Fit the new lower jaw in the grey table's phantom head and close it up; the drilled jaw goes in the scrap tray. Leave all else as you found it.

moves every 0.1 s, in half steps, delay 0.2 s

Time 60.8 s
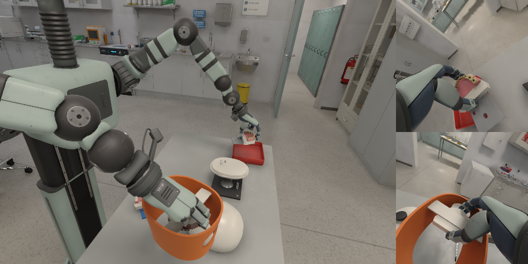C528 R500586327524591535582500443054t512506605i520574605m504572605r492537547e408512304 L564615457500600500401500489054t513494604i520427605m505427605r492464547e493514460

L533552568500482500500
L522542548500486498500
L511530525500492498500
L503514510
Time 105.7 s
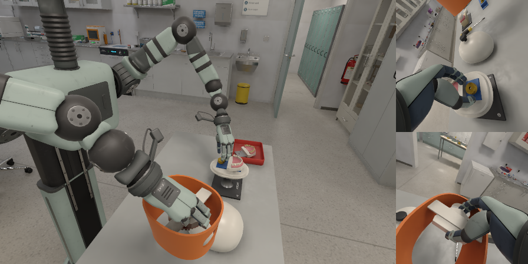C528 R500586327524591535582500443054t513506604i521573605m505571605r492537547e408512304 L528614419499600501460499592037t512486604i520436605m506436605r492466555e488507458

L500500498500406498500
L500498498500406498500
L500498500500406500500
L500500500498404500500
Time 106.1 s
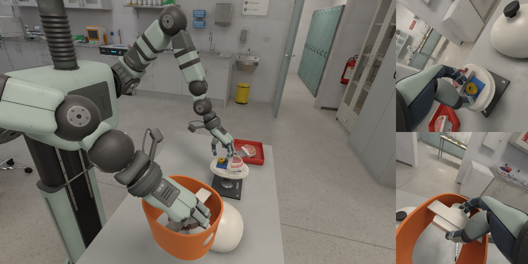C528 R500586327524591535582500443054t512506604i521573605m505571605r492537547e408512304 L528614419500600501405499530037t512486604i520436605m506436605r492466555e477502437

L500500502498396498500e497532444
L500500504500390498500
Rt503529495 L502498504500384500500
L500498502500384500500
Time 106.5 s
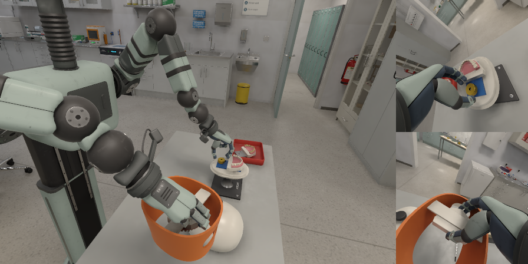C528 R500586326524591535582500443054t512505605i521573605m505571605r492537547e408512304 L529614418500600500405500468037t512486604i520436605m506436605r492466555e474505425

L498500502500386500500
L499502504500394500500
L499508504498414502500
L497512504498440502500
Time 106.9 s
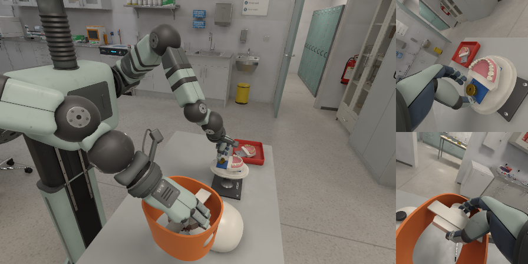C528 R500586326524591535582500443054t512506604i521573605m505571605r492537547e408512304 L529614418500600500462500407037t512486604i520436605m506436605r492466555e478516418

Rt504528495 L497514504500468500500
L499512504t500498500i500501500m499502500
L498508502t500495500i500504500m499505500
L496504502m500505500
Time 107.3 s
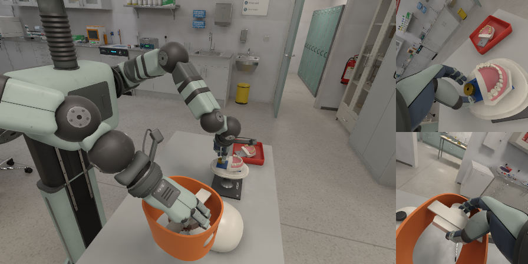C528 R500586327524591535582500443054t512506604i521573605m505571605r492537547e408512304 L530617419500600500509500400037t512486604i520436605m506436605r492466555e483526416

Lt500496500i500504500m500505500
L499502504t500497500i500504500m500505500
Lt500497500i500504500m500505500
Lt500497500i500504500m500505500
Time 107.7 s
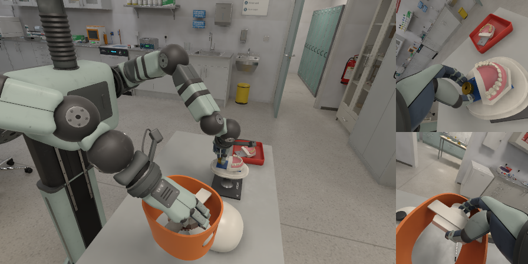C528 R500586326524591535582500443054t514506604i521573605m505571605r492537547e408512304 L529618419500600500509500400028t512481604i520441605m505442605r492466555e484527416

Lt500497500i500504500m500500499
Lt500496500i500504500m500499499
Lt501495499i500502499m500504498
Rt501528496 Lt502486496i499506498m500510497r500500498
Lt502482494i499509497m500512496
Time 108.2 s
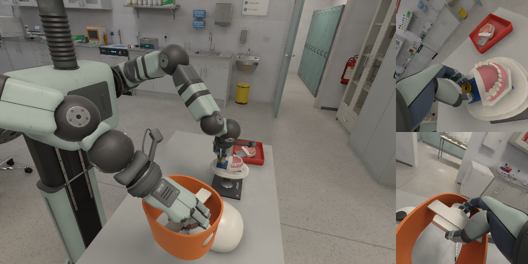C528 R500586327524591535582500443054t514506604i521573605m505571605r492537547e408512304 L529618419500600500509500400021t512478604i520444605m505444605r492466555e484527416

L500500502r500500497
Lt502482494i498509497
Lt502481494i498510497m499512496r500500498
Lt503479493i498511497m499513496r500500498
Lt503475491i498513496m499515495r500500498
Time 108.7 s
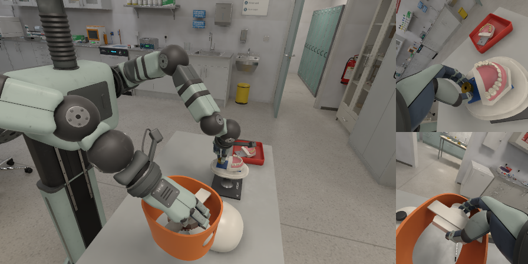C528 R500586327524591535582500443054t512506605i521573605m505571605r492537547e408512304 L529618419500600500509500400019t512477604i520445605m505445605r492466552e484527416

L500500502498514500500t504475490m499514494r500500498
L498500502500538500500r500500498
L498500502500570498500r500499498
L500500502500598498500
L499500504500610500500t502478491i499512496m501512495r500499499
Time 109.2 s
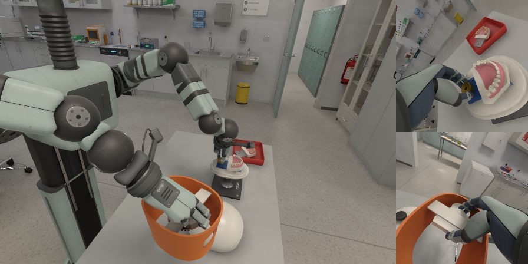C528 R500586327524591535582500443054t512506605i521573605m505571605r492537547e408512304 L529618419500600501489501401018t513476604i519445605m504446605r492466549e481522417

Rt503529495 L499500504500616500500t502475490i499514495m501513494r500499499
L500500504500618500500t501475490m501513495
L500500502500618500500m500512495
L498500502498608500500i498513496
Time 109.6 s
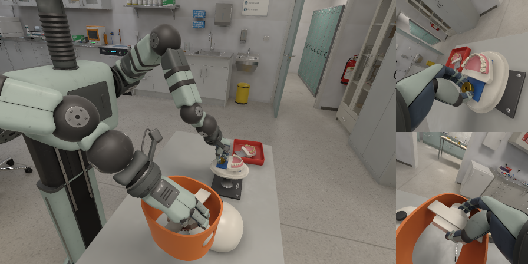C528 R500586326524590535582500443054t512506605i521573605m505571605r492537547e408512304 L529618419500600501419500441018t514477604i520445605m504447605r492465548e476510422

L498500502498600500500
L498498502500592500500
L499498504500590498500
L499498504500590500500
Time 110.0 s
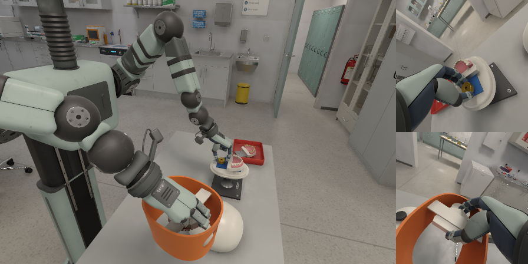C528 R500586327524591535582500443054t513506604i521573605m505571605r492537547e408512304 L529618419499600500401499515018t514476604i520445605m504446605r492464547e481505438

L499498504500596500500
L499498504500606500500t499476490i498514495
L499498504500616500500
L497498504500620500500
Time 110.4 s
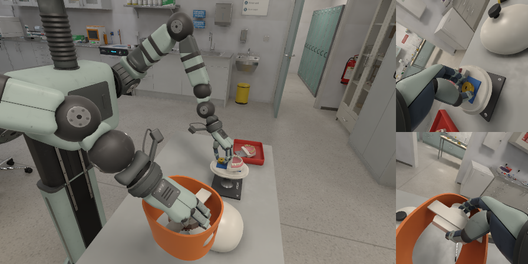C528 R500586327524591535582500443054t513506604i521573605m505571605r492537547e408512304 L529618419500600500433500574018t515476604i519444605m504447605r492464547e488508456

L495498505500608500500
L495498507502584500500t495477491i499518494
L493498507502558500500
L493498507502528502500t492479492
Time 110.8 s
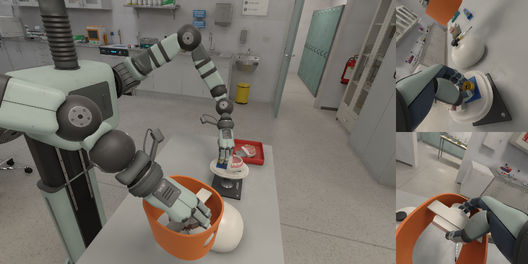C528 R501586327524591535582500443054t513506604i521573605m505571605r492537547e408512304 L530619419500600499499501600017t517475603i519442606m503448605r492464547e493515459

hold
Lt493479491m502513494
Rt504528495
L497500506502512500500
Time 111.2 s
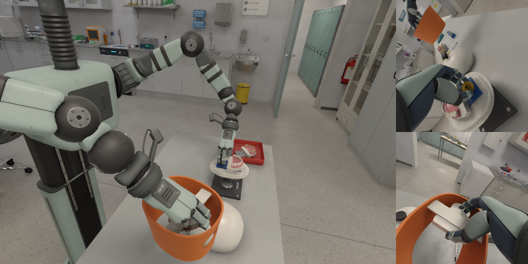C528 R500586326524591535582500443054t513506604i521573605m505571605r492537547e407512304 L529618419500600499525501597017t513474604i521443606m503446606r492464547e495519458

L497498506502538500500
L497498506504546501500
L497498506504528501500
Rt501528496
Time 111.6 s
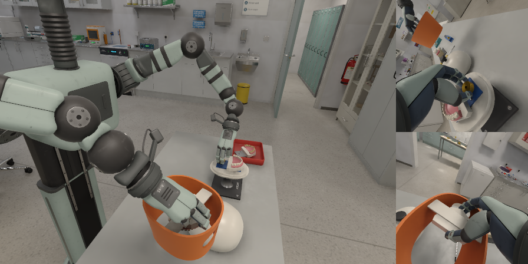C528 R500586326524591535582500443054t514506604i521574605m505571605r492537547e407512304 L529618419501600499541501591018t512474603i521444606m504445606r492464547e497523456

hold
hold
L495500509502528502500
L497500508504550501500
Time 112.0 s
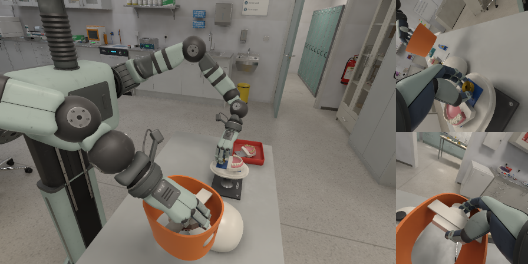C528 R500586326524591535582500443054t514506605i521573605m505571605r492537547e407512304 L529618418501600499548501588018t512474603i521444606m504445606r492464547e497523456

L497500508504538501500
hold
hold
hold
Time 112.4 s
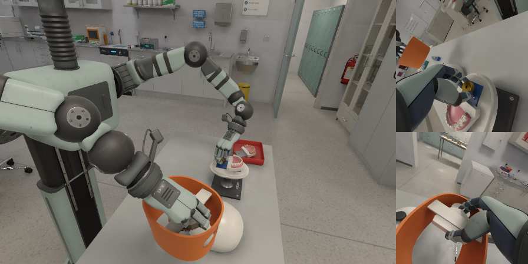C528 R501586326524591535582500443054t513506605i521573605m505571605r492537547e407512304 L530619418500600499567501574018t513475604i521443606m504446606r492464547e499528454

L495500511504528500500
L495500509504552500500
L495500511504540501500
hold
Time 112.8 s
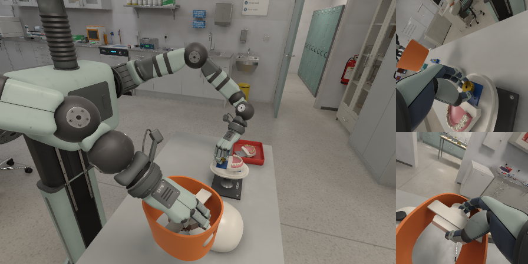C528 R500586326524591535582500443054t513506605i521573605m505571605r492537547e407512304 L530619418501600498573500569018t513475604i521443606m504446606r492464547e500529453

hold
hold
L496498515t503491498i498509498m500506498
L496496515t507503501i500499500m500499500
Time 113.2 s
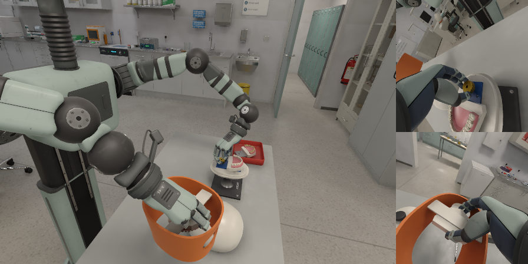C528 R500586326524590535582500443054t513506605i521573605m505571605r492537547e407512304 L529619417500600498583501555014t506472602i521444606m505448605r492464547e501533452

L494494515i500499500m500498500
Lt506503501i500499500m500498500
L493496511t504502501m500499500
L495494507502496500500m500502499
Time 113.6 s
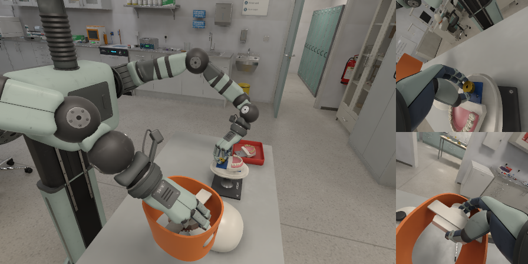C528 R501586326524591535582500443054t513506605i521573605m505571605r492537547e407512304 L529618418500600499584500555021t510476603i521442606m504444606r492464547e500532452

L499492504502480500500t501504500i500496500m500500499
L502490502502458500500t500507500i500493500m501494498r500501503
L500492502500432500500t499507500i499495499m501493497r500501504
L496496502500414502500m501494498r500501505
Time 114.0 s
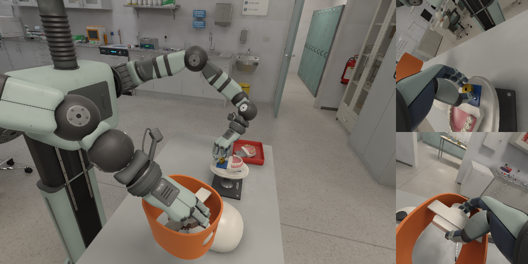C528 R500586327524591535582500443054t513506605i521573605m505571605r492537547e408512304 L529617419500600500577500563026t513478604i521440606m504441606r492464547e499528454

L496500502500406500500m501498500r500501505
L496504500500408500500r500501504e477454523
L496504500500424500500m500501501
L498502500500444500500t500499500i500501500
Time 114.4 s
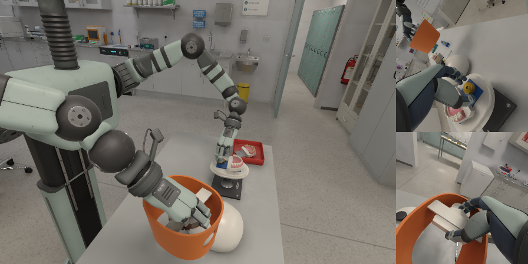C528 R500586327524591535582500443054t513506605i521573605m505571605r492537547e408512304 L529617420500600500525500597036t513484604i520436605m505435604r492466553e494517458

L500504500500472498500t500495500i500504500m500504500r500500501
L498506500500492498500t500491500i500508500m500507500
Rt501529495 L498506500t500489500i500510500m500510500
L498504500t500497500i500499500m500505500
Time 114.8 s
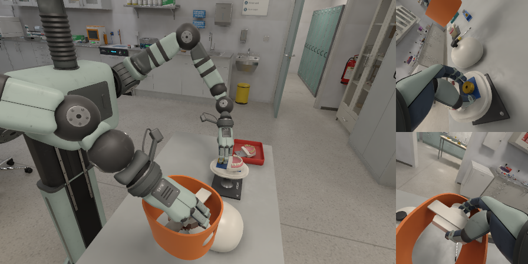C528 R500586327524591535582500443054t513506605i521573605m505571605r492537547e408512304 L529618419500600500490500600032t513482604i520438605m505437605r492466555e492514459

Lt500497500i500497500m500498500
Lt500496499i499504499m500503499
Lt502484495i499512498m500509497r500500498
Lt502483494m500511496
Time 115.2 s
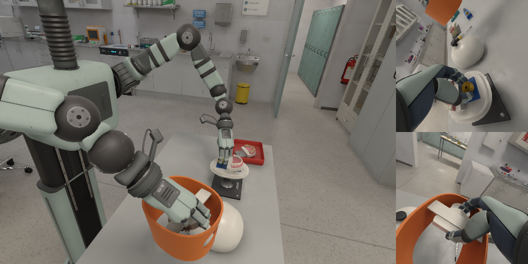C528 R500586327524591535582500443054t512506605i521573605m505571605r492537547e408512304 L529619419500600500490500600024t513476604i520439605m505441605r492466556e492514459

Lt502482493i499512497m500511496r500500497
Lt502480492i498513496m500511495
Lr500500498
Lt502478491i497513496m499512495r500500498
L496498502500504500500t503474488i497516495m499515494r500500498
Rt503528496 L497498504500526500500t504472487i497517495r500500498
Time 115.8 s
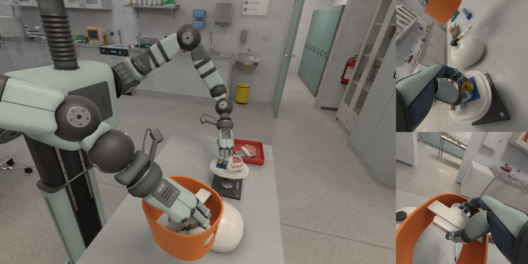C528 R500586327524591535582500443054t512506605i521573605m505571605r492537547e408512304 L529619419500600500491500600019t513473604i521442605m505443605r492466552e493514459

L499498504500544500500r500500498
L499498504500534500500t503476489i498515495m501514494r500500498
Lt501474487i498518494m501515493r500499498
hold
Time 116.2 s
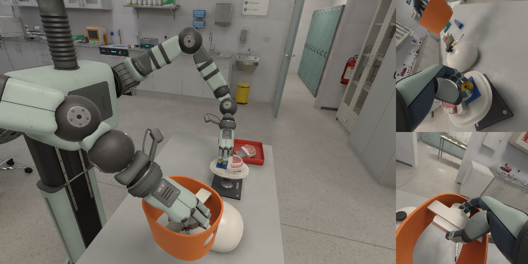C528 R501586327524591535582500443054t512506605i521573605m505571605r492537547e408512304 L529619419500600500512500599018t516472603i520441605m504444605r492466549e494517459

hold
L494498503502526500500t498474488r500499499
L496498502502548500500
L495498505500536500500
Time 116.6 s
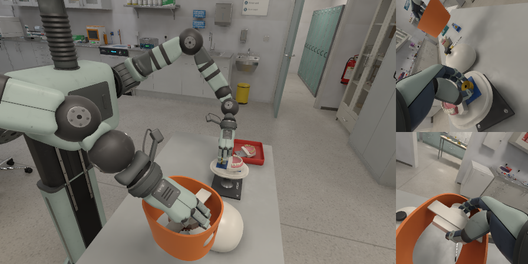C528 R500586327524591535582500443054t512506605i521573605m505571605r492537547e407512304 L529619419500600500520500598017t517472603i520442605m504444605r492465548e495518458

L497498504500514500500t496474488m501515494r499499499
hold
Lt494475487
Lt496481492i499513496m501511496
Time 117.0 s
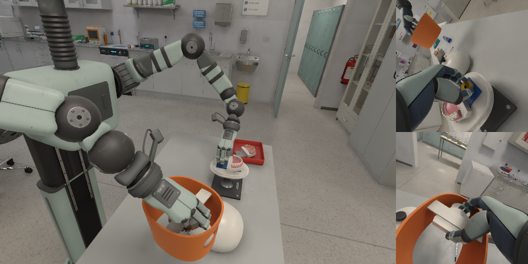C528 R500586326524591535582500443054t512506605i521573605m505571605r492537547e407512304 L529619419500600500534500594017t518472603i520442605m504444605r491464547e496521457

Lt498493498i500505499m500504499
Rt504529495 L497496504t500501500i500499500m499500500
hold
L497494504t500501500i499499500m500500499
Lt500501500m501500499
L498492502t500503500i500498500m501498499
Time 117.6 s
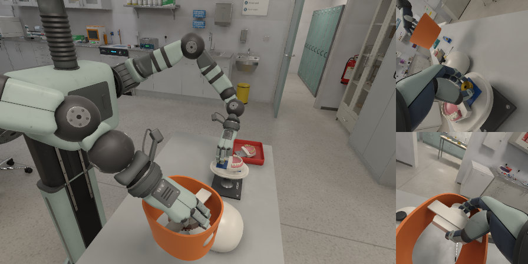C528 R500586327524591535582500443054t513506605i521573605m505571605r492537547e407512304 L529619419500600500535500594020t518473604i520440606m503442605r491464546e496521457

L498478500t498509501i500494500m501494500r501501503
L498462502t497510501i500493500m502493500r501501504
Rt502528496 L501450508499492504500t496509501i500496500m501495500r500501504
R499496504 L508444517499480508500i501500500m501499500r500501505
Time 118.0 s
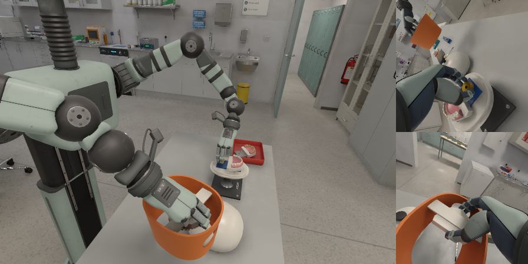C528 R500586327524591535582500443054t514506605i521574605m505571605r492537547e408512304 L529615420500600500535500594029t517478604i520436606m504437605r491464548e495518458

R504498518500498500500 L518454530496462515500t498503500i500502500m500502500r500501504
R514498534500496500500 L526470543495446521500t498501500i500503500r500501504
R525498557500492500500 L533480550495438525500
R534496574500490502500 L535480552493436525500
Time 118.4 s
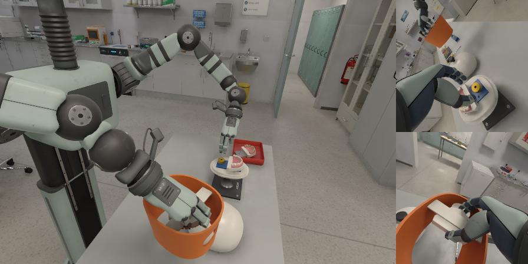C528 R501586329524591535583500444054t514506605i521573605m505571605r492537547e410512305 L532605424492600497515504599038t514485605i520435606m505435605r492466553e492514468

R539498586500490502500 L533480550493436525500
R542498592500488500500 L531478551495436525500
R540498592500488500500 L528478549495438525500
R540498590500488500500 L528480549495438523500t500502500i500498500m500499500
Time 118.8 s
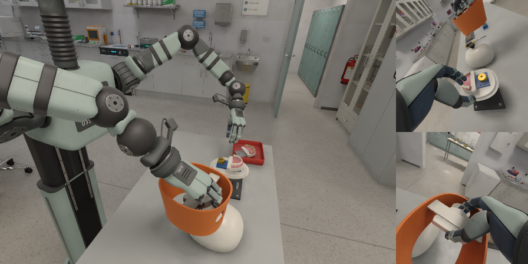C528 R509587346520591537587501451054t514506605i521573605m505571605r492537547e423509315 L539601434477596485466506594037t513485605i520436606m505436605r491466555e489515481

R542496592500488500500 L528480549490438519500t500503500i500497500m500497500
R542496592500488500500e560514557 L526478549484438516500t500501500i500498500m500499500
R540498590500488500500 L525480551479438511500t500504500i500496500m500496500
R540498590500488500500t501528495 L525480551477436507500t500501500i500499500m500499500
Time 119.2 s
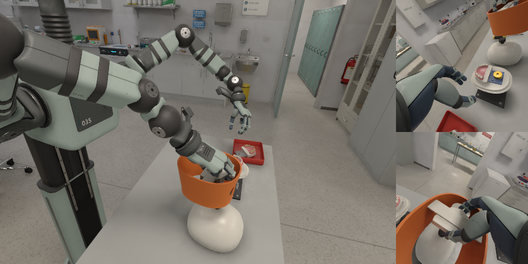C528 R519587366516591538591501459054t514506605i521573605m505571605r492537547e436509328 L546597444472590467427503568041t512487605i520434606m505434605r491466555e484515492

R541498590502488500500 L522480550474436505500t500505500i500496500m500496500
R542496592502488500500 L522478548474436503500t500501500i500499500m500499500
R540498590500488500500 L522480548476438503500t500504500i500496500m500496500
R539498588500490500500 L522480546476438505500t500501500i500499500m500499500
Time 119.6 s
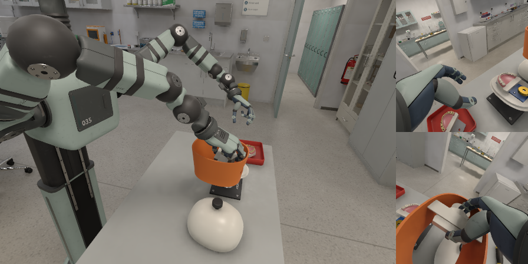C528 R528587386512591540595502467054t513506605i521573605m505571605r492537547e446513342 L553593455490580441403506525046t512490605i520431606m505431605r491466555e476515503

R536500580500492500500 L519482542476442505500t500505500i500496500m500495500e486490504
R531502573 L519484536480450504500t500502500i500498500m500498500e501478478
R528512559 L513486525484462502500t500505500i500495500m500495500e510476468
R520526548 L506490515490474501500t500507500i500493500m500493500e511482474
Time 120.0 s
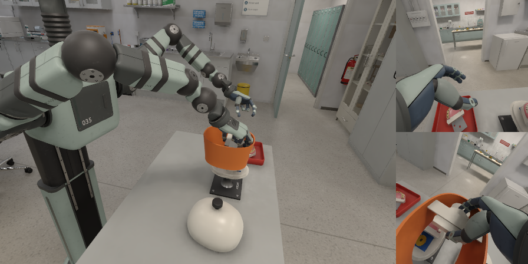C528 R536587403509591540596502474054t513506604i521573605m505571605r492537547e452518354 L558589464514570430401504484051t512492605i520429606m505429605r491466555e472514506

R511540527 L501494508494486501500t500510500i500490500m500491500e508492485
R501548510 Lt501511499i500489499m500489500e505502495
R496546499 Lt501511498i500491499m500489500
R494538497 L496496497i500494499
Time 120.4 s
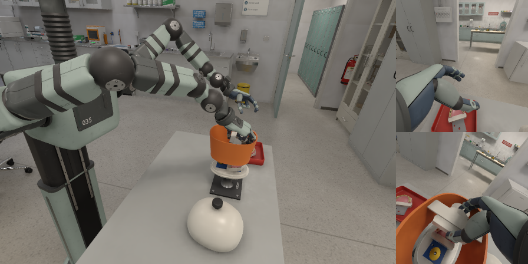C528 R542593414509591540597502474054t513506604i521573605m505571605r492537547e456525366 L561587468528564429407500463066t512500605i520421606m505421605r491466555e473510501

R496518497 Li500497499
Lt500502500
hold
hold
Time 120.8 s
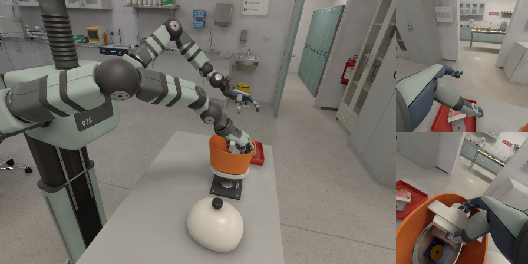C528 R542602414509591540597502474054t513506604i521573605m505571605r492537547e457530366 L561587468528564429407500463081t513510603i520412605m505411605r491466555e473510501

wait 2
R496496497 L496496497
L495496495
R494496497
R494496497500498500500
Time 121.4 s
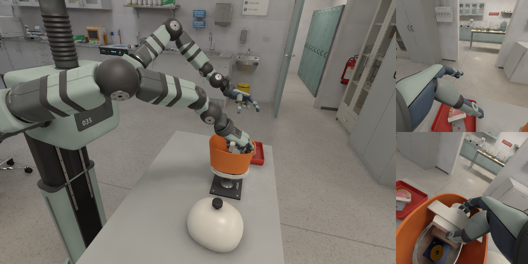C528 R542602414509591540597502474054t513506604i521573605m505571605r492537547e457530366 L561587468528564429407500463081t513511603i520414605m505410605r491466555e473509501

R496496499
hold
R498500498
R498506496498500498500
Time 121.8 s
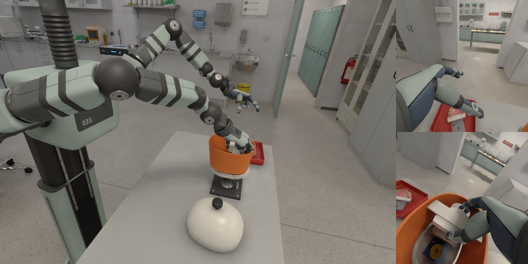C528 R541601414509591540597502475054t513506604i521573605m505571605r492537547e457530365 L561587468528564429407500463081t513511603i520414605m505410605r491466555e473509501

R498512498
R496514499
R496514499
R496512499
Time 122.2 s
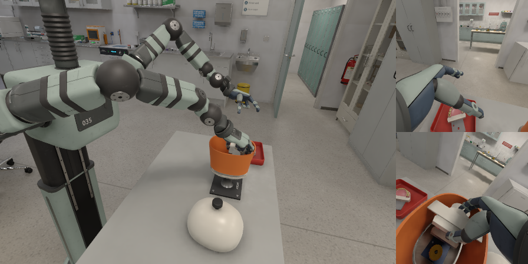C528 R542604414509592539597501475054t513506604i521573605m505571605r492537547e458531366 L561587468528564429407500463081t513511603i520414605m505410605r491466555e473509501

R496506499
hold
hold
Rt503528496
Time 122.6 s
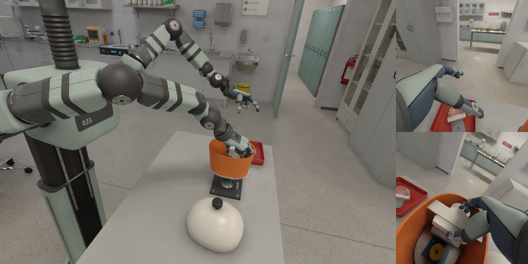C528 R542606414509591539597501475054t513506604i521573605m505571605r492537547e458533366 L561587468528564429407500463081t513511603i520414605m505410605r491466555e473509501

R496500499
R496502499498500500500t502516499i499492500m500493499
R496500499t500501500i500499500m500499500
Rt499500500i500501500m500501500
R496498499t499499500
Ri499501500m500501500
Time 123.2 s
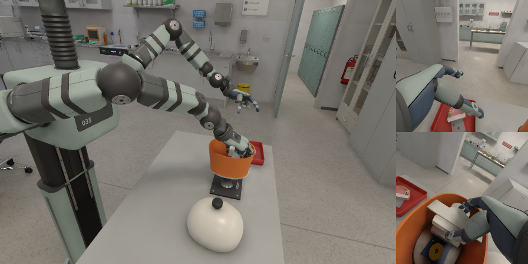C528 R542606414509592538597501475057t513504604i521575605m505572605r492537547e458533366 L561587468528564429407500463081t513511603i520414605m505410605r491466555e473510501

R496496499t500499500m500501500
R496488499t500496500i499504500m500505500
R496472499t500494500i499507500m500508500r500498503
R496454499t500496500m500506500r500499504
R496440499i500502500m500502500r500499504
